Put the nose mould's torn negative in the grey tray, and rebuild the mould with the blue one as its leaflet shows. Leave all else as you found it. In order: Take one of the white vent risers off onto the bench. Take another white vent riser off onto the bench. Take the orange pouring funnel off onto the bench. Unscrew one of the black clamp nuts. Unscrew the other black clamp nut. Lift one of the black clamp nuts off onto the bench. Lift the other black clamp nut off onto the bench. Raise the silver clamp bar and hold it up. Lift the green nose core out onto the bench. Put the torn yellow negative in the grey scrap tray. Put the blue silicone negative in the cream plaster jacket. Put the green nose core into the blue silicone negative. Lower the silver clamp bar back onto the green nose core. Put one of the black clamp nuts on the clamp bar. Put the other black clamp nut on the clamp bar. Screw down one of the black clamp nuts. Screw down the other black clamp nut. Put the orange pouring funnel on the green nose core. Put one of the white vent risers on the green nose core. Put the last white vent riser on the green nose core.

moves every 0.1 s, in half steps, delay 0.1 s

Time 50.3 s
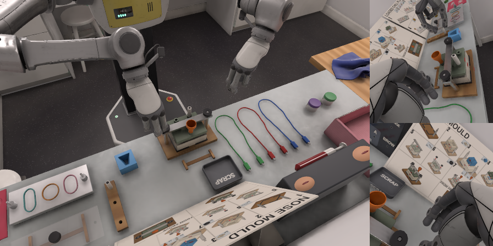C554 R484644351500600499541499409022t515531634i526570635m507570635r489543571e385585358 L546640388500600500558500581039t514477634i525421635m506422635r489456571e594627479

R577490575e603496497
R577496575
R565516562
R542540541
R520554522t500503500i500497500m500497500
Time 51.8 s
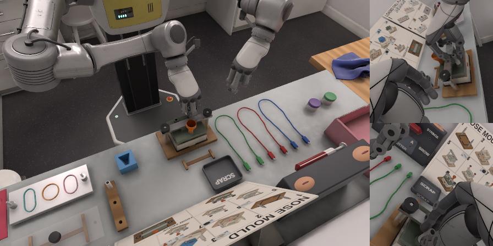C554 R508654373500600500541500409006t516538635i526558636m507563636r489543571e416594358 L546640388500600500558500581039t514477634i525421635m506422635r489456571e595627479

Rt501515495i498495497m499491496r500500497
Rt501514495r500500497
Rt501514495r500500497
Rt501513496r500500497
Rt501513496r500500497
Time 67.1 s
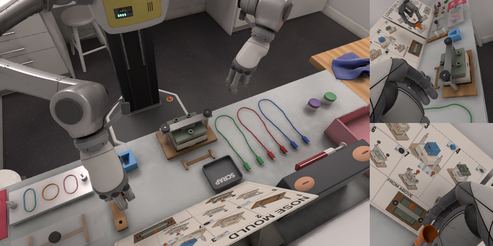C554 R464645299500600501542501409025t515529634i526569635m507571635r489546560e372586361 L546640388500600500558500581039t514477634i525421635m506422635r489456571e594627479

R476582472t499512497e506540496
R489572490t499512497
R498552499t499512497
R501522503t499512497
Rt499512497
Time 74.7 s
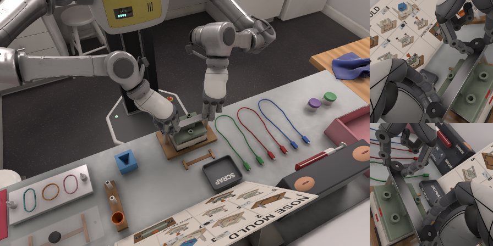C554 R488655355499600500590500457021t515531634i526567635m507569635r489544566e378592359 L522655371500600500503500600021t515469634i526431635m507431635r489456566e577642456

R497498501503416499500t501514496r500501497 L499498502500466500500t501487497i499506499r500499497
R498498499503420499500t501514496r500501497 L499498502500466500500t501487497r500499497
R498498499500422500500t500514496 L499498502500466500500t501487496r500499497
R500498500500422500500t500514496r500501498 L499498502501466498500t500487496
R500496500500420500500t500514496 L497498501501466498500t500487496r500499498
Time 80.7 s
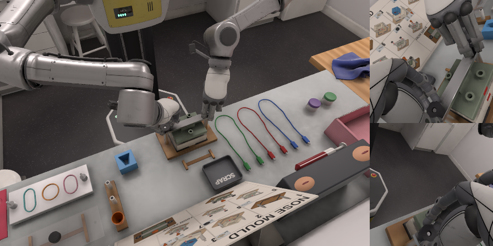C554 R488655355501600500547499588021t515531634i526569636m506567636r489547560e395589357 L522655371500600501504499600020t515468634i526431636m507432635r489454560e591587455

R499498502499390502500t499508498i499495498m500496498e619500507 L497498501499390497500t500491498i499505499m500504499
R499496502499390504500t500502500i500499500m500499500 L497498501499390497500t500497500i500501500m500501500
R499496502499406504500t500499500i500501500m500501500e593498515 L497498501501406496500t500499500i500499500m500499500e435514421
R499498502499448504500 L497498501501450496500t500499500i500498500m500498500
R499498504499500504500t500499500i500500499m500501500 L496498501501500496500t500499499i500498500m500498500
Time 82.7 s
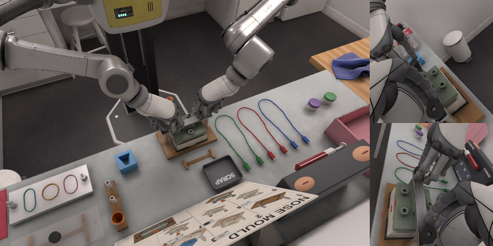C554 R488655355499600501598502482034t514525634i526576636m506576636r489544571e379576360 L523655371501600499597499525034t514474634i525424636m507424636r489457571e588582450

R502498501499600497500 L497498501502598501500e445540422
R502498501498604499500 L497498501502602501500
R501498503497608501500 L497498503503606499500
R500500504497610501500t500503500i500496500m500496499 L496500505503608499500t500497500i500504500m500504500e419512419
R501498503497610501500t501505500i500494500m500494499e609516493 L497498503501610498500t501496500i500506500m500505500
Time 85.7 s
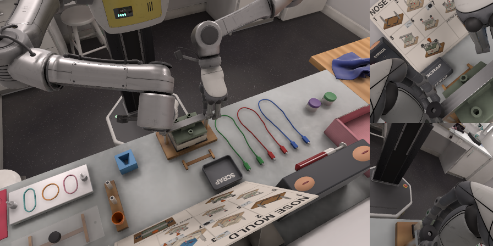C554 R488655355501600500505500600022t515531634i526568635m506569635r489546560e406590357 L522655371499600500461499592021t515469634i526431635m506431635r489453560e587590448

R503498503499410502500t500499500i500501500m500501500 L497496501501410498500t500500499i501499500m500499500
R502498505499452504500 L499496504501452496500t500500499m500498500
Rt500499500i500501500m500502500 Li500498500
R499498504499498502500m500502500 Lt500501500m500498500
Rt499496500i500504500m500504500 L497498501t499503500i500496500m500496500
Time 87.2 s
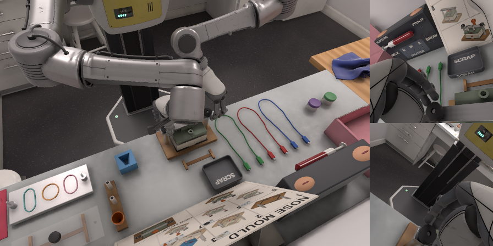C554 R488655355500600500460500591034t514525634i525575636m507575635r489543571e422591359 L522655370500600500424500565033t514474634i526425635m507424636r489456571e576592434

R497498501500604500500e418496487 L499498504500604500500e565486579
R497498503501608498500 L499496504499608502500
R496496501499608497500e398486494 L501498504499608502500
R496498501501604498500 L501498503499606504500
R497498501501598496500e414470507 L501498503499602504500e517454536
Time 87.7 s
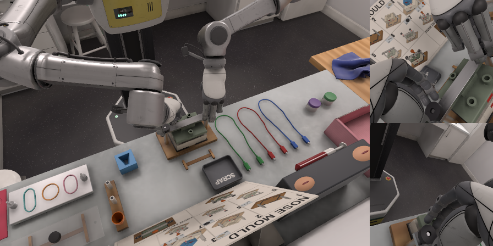C554 R488655355499600499549501587033t515526634i525575636m507575635r489543571e400589357 L522655371502600501507499600033t514474634i526425635m507424636r489456571e589588451

R497498501501592496500 L502498501499596504500
R496496501499582497500 L500494500499584504500e481420489
R495498502499572497500 L503494499499570502500
R497498503499568497500 L503494499499564502500e485490477
R499498504499568497500e478478507 L500496500500566500500e496548477
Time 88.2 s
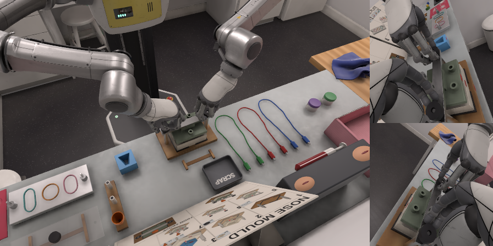C554 R488655355499600500594501534033t515526634i525576636m507575635r489543571e384578359 L522655371501600500571499570033t514474634i526425635m507424636r489456571e588572454

R502500507499568497500e470526502 L497498503502570501500
R500500506499576497500 L497498503502576501500
R497500503499586497500 L495498502501584503500
R497498501499596497500 L495498502502594501500
R501498503499602497500 L497498503502600501500e442540421
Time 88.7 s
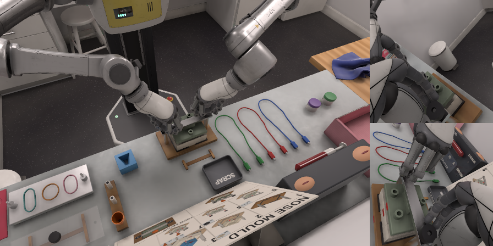C554 R487655355499600501591501459033t515526634i525576636m507575635r489543571e378583360 L522655371500600499600500502033t514474634i526425635m507424636r489456571e586584446

R501498503498606499500 L499498502503604499500
R501498503497608501500t500501500i500498500e590524486 L499498502503608499500t500499500i500501500m500502500e420518415
R501498503497610501500t501504500i500495500m500496500 L497498503503610499500t501495500i500505500m500506500
R501498503497608503500t501505500i500495500e610516496 L497498503501608498500e422506433
R500498504497572503500i500494500m500495500 L497498503501572498500t501495500i500505500m500506499
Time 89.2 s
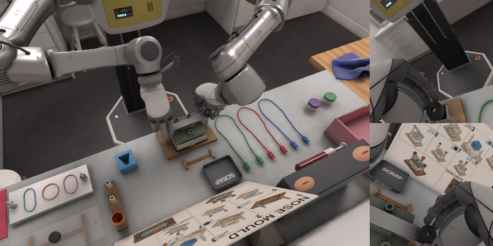C554 R488655355501600502517501401029t515528634i525572636m507573635r489543571e394593357 L522655370499600499559500419027t515472634i526428636m507428636r489456571e569591428

Rt500499500i500494500m500495500 Lt500501500i500505500m500506499
R501498504499502504500i500499500 L499498504t500499500i500501500m500502500
R499498504499492502500t500503499i500498499m500500499 L501498503501494498500t501493498i499503499m500503499r500500499
R499498502500460500500t501509498i499495498m500498498r500500498 L501498503501460498500t501487497i499504498m499504498r500500497
R499498502500420500500t501514497i499492498m500495498r500500497e425488500 L499498502500420500500t501485496i499507498m499507497e543500533
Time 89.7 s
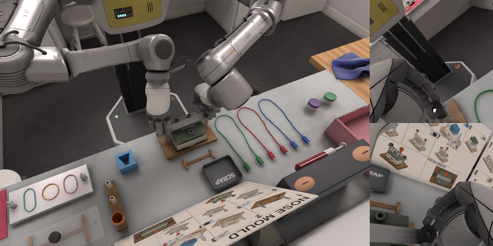C554 R488655355500600500501500400024t515529634i526570636m507570635r489543571e403594357 L522655370500600500544500410023t515470634i526430636m507431636r489456570e564591423

R499498504500398500500t501515496m500494498r500500497 L501498504500398500500t501486496r500500497
R497498503501392498500t501514496r500500497e402480511 L501498504500392500500t501486496i499507498r500500497e568492563
R497498501501392498500t501514497i499494498m500494498r500500497 L500498504499394502500t501486496r500500497
R497496501499394497500t501513497i499493498r500500497 L500496504499398504500t501485496r500500497e561480571
R497498501501400498500t501513497r500500497 L500498504499402504500t501485496r500499497
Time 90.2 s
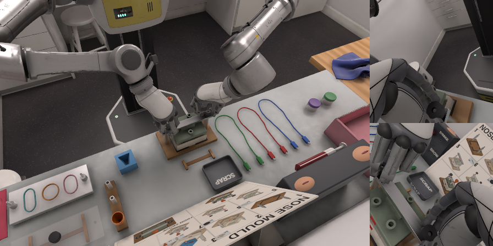C554 R488655355498600500580501440021t515531634i526568635m507570635r489543566e382588359 L522655370501600500598499480021t515469634i526431635m506432635r489456565e579588437

R497498501503406499500t501513496r500501497 L500498504497406501500t501485496r500499497e539458561
R498498499503414497500t501513496r500501497 L500496504497416501500t501485496r500499497
R499498497501424496500t500513497r500501497 L499498504497424501500t501486496r500499498
R501496498501428498500t500512497r500501498e524506494 L499498504497428501500t501486496
R500498500500430500500t500513497 L496498505497430501500t500486496r500498499e513492524
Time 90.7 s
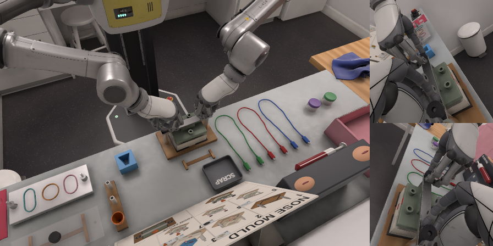C554 R488655355500600499599501515021t515531634i526568635m507570635r489544562e381574360 L522655370501600501583498555021t515469634i526431635m506432635r489455561e588577452

R500498500500428500500t501513496r500502499 L496498505499428502500t500486496
R501498503500420500500t500513497 L496498505499418502500t500486496e518566515
R499498502502410501500t500513497 L494498504497408501500t500486496
R500498500502404501500t500513497 L495498502496402501500t500486496
R501498503502398501500t500513496 L495498502496398501500t500486496e474542454
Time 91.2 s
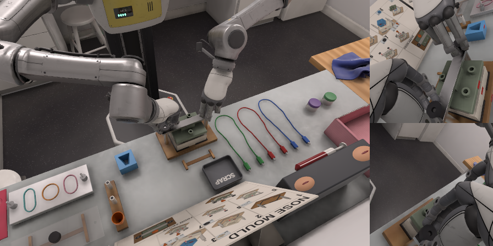C554 R488655355500600499570501572021t515532634i526568635m507570635r489547561e390586358 L522655371500600502532498595021t515469634i526431635m506432635r489453560e592584456

R501498503502394501500t500513496e614522502 L496498501498394499500t500486497
R501498503499392502500t500509498i499495499m500496499 L496498501500392500500t500490498i499505499m500504499
R501498503499392502500t500503500i500499500m500499500 L496496501501392498500t500497500i500501500m500501500
R501496503499402502500t500500501i500501500m500501500e594494515 L494496500501402498500t500500499i500499500m500499500
R501498503499444502500t500499500e559476513 L494498500499444496500i500499500m500499500
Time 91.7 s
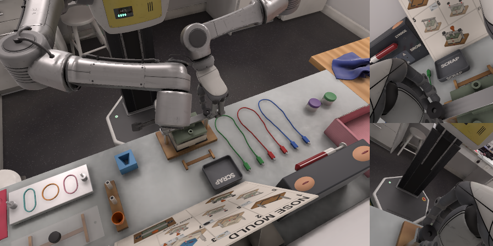C554 R488655355501600501472500596023t515530634i526568636m507570635r489547560e415592358 L522655371498600500433499574023t515471634i526431635m506432636r489453560e582592441

R501498504499494502500i500501500m500501500 L496498501499494496500t500499499i500498500m500499500
R499498504499548502500i500501500m500501500e476494495 L497498501501550498500t500499500i500498500m500499500
R499498504499588502500t500498500i500503500m500504500 L499498502500588500500t500502500i500496500m500497500
R497498501500606500500t499496499i499507499m500505500r500499503 L500498504500606500500t499503500i500496500m500496499e562482580
R497496501501608498500m500503500r500497507 L501496504498608499500
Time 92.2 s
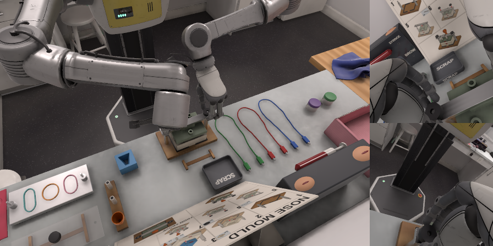C554 R488655355499600500500500600028t515528634i526572636m507573635r489547561e415588358 L522655370500600501456499590028t515472634i526428635m506429636r489453560e583593442

R497496501501604498500t500498500i499503500r500497507 L499496504499606502500m500496500r500502503
R497498501501602498500r500498507 L499498502499604502500i500499500r500503507e528464551
R496498501501596498500r500500504 L499498502499600504500r500503507
R497496501499590496500r500500503 L501496503499592504500r500501506
R497498501499582496500e452444514 L502496501499582504500r500500504
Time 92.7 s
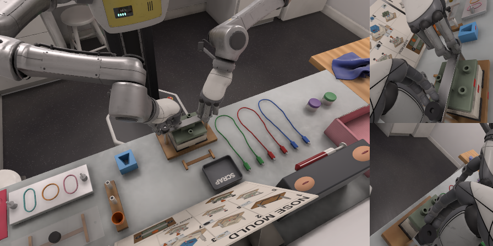C554 R488655355498600500580501560034t514525634i525576636m507575635r489543570e391582358 L522655371501600501547499588034t514475634i526425635m506424635r489456567e591583456

R497498501499576497500 L503494497499574502500r500500503e479462475
R497498501499570497500e484448513 L501494498499570502500e488516474
R500496506499566497500e473500505 L497496501499568502500r500500501
R499498508499566497500e461558496 L497498503502568501500
R498500506499578497500 L495496502502578501500
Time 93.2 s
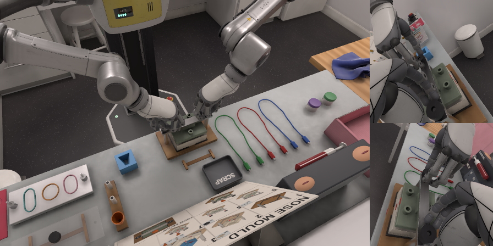C554 R488655355498600500600502504034t514525634i525576636m507575635r489543571e382570361 L523655371501600499589500546034t514475634i526425635m506424635r489456571e589579452

R497500501499592497500 L493496502502590501500
R501498503499600497500 L495498502502598501500
R503498503496604499500 L499500502502602501500e435532416
R501498503496606499500e578530486 L499498502503604499500
R501498503497608501500t500503500i500497500m500498500 L497498503503608499500t500498500i500502500m501502500
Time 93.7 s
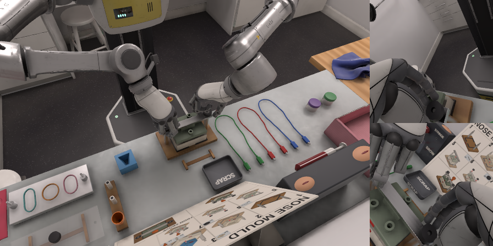C554 R488655355500600501563501423034t514525634i525576636m507575635r489543571e382587359 L522655370499600499591500458034t514475634i526425635m506424635r489456571e579590437

R501496503497610501500t501505500i500495500m500495500e608516491 L497498503501610498500t501496500i500504500m501505500
R500500504497596503500t501505500i500495500 L497502503501596498500i500504500m500505500e430506442
R501496503497556503500t501505500i500494500m500495500 L499496502503556497500t501497500i500505500m500505500
Rt500499500i500494500m500495500 Lt500497500i500505500m500505500
Ri500494500m500495500 Li499500500m500501500
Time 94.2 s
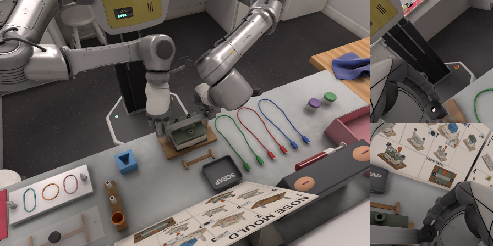C554 R488655355501600500494500400024t515529635i525570636m507570635r489543571e403591357 L522655370499600500538500408025t515471634i526429636m507429636r489456571e563590423

Rt500503499i500498499m500499499 Lt500500501
R501498503499486502500t501509498i499496498m500498498r500500499 L499498502500488500500t500496499i499504499m500503498
R501498504500448500500t501515496i499493497m500495497r500500497 L499498504498448499500t500492498i499508498m500506498r500500497
R499498504500410500500t501515497i499492498e415486501 L501498504498410499500t501489497m500507498e554496545
R499496504500392500500t501514497r500500497 L501498503499392502500t501488497i499507498r500500497
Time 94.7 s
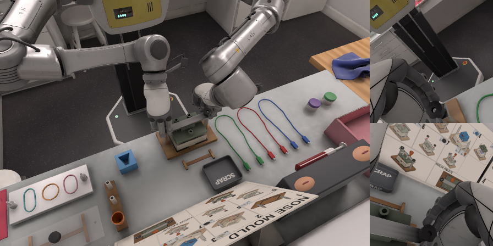C554 R488655355500600500519500402022t515531634i526569635m507568635r489543569e400591357 L522655371501600500560499420022t515469634i526430635m507432635r489456570e565590425

R499496502501390498500t501514497m499494498r500500497 L501498503499392502500t501487496r500500497e568488565
R499498502501394498500t501513496i498491497r500500497 L501496503499394502500t501487496r500500497
R499498504501396498500t501514496r500500497e444464514 L501496503499398502500t501486496i499508498m499506498r500500497e559474573
R499498504503400499500t501514496r500501497 L500496504499404504500t501487497r500499497
R499498504503408497500t500513496r500501497 L500496504497410503500t501487497r500499497e534454557
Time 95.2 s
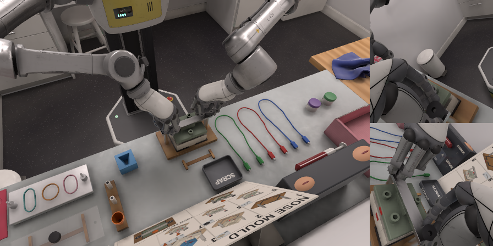C554 R488655355498600499588501452021t515531634i525569636m506568635r489543565e379584359 L522655370501600501600499494021t515469634i526431635m507433635r489456565e582585442

R499498502503420497500t500513496r500501497e530422507 L500498504497422501500t501487496m500505498r500499497
R498496499501432498500t500513496r500501498 L500496504497430501500t501487496
R500496500500438500500t500513496e522514493 L500498504497434501500t501487496r500499498
R499496502500436500500t500513497r500502499 L498498506497436501500t501487497e508484520
R497496501500432500500t500514497m501495499 L494498504500434500500t500488497r500499499e526548527
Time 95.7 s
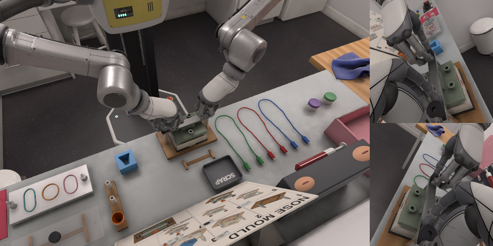C554 R488655355500600499596500527021t515531634i525569635m506568635r489545561e383572360 L522655370501600501576499565020t516468633i526430635m507433635r489455561e587571452

R499496502500424500500t500513497 L496498505500424500500t501488497e528590521
R501496503502414501500t499513497m500495498 L498498506497412501500t501486496
R499498502501404503500t499513497 L496498505496400500500t501487496
R499498502499398502500t499514496 L495498502498396499500t501487497
R499496502499394502500t499514496i499491498e611530500 L495498502498392499500t501487497e465532434
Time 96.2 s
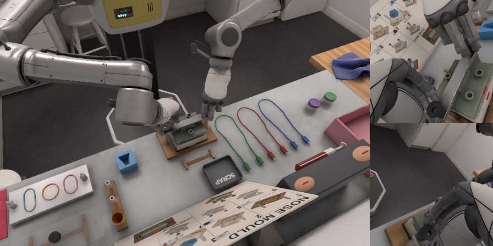C554 R488655355501600500550500587021t515531634i525569635m506568635r489547560e394586357 L522655371500600501507499600020t515469634i526431635m506433635r489454560e591586455

R499498502501392503500t499511497i499493498m500496498 L495496502499392497500t500490498i499506499m500504499
R499498502499390504500t500504499i500498499m500499499e615510512 L496496501499390497500t500496499i500502500m500501500
R499496502499398504500t500499500i500501500m500501500 L496496501501398498500t500500499i500499500m500499500
R499496502499438504500 L495496502501438496500
R497496501499488504500t500499500i499501500m500501500 L494498500501488496500t500500499i500498500m500499500e483496481
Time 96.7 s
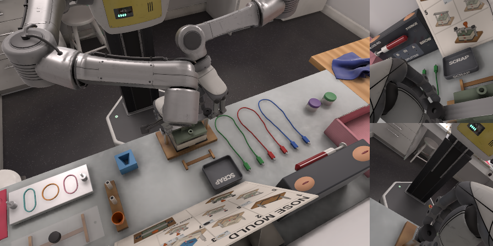C554 R488655356501600501460499592023t515530634i526570636m506568635r489547560e419591359 L522655371498600500424499565023t515471634i526430636m507432635r489454560e579593438

R496498500497544503500t500499500m500502500e476498495 L496498500501546498500m500499500
R497498501497586501500t500497500i500502500m500503500 L497498501501586498500t500502500i500497500m500497500
R497498501500606500500t499495500i500505500m500506501r500499503e415490488 L499496504498606499500t499504501i500495500m500493500r500501503
R496500501500608500500t499496500r500499506 L499500504499608502500t499505501m500493500r500502506
R496496501501606498500t500499500 L499498502499606502500t500503501m500496500r500503507
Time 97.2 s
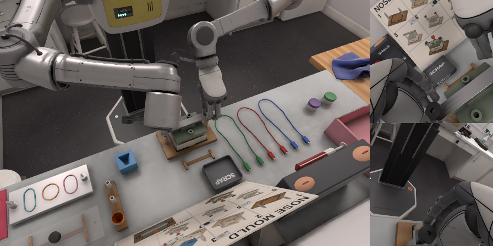C554 R488655355499600500518501598032t514526634i525574636m506573635r489546562e410589357 L522655371501600501473499596031t515474634i526426636m506426635r489455562e585590445

R496496501501602498500r500499506e406480502 L501496503499604502500t500499500r500501506e528466553
R496498501501596496500r500498505 L501498503499600504500t500499500i499500500r500500505
R497498501499592496500r500498504e430460511 L502496501499594504500
R497498501499584497500 L500496500499584504500r500500502
R497498501499576497500r500500501 L503494499499574502500e482462479
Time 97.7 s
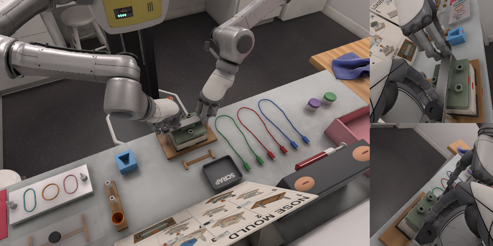C554 R488655355499600500588501548034t514526634i525576636m506575636r489543570e387582358 L522655371501600501559499580034t514475634i525424636m506424635r489456571e591580456

R497498503499570497500 L501494498499570502500e489512477
R498498506501568498500e475496506 L497496501499568502500
R500498506501570498500e468544499 L497498503502572501500
R499500504499580497500 L495498502502580501500
R499500502497592497500 L493498502502590501500
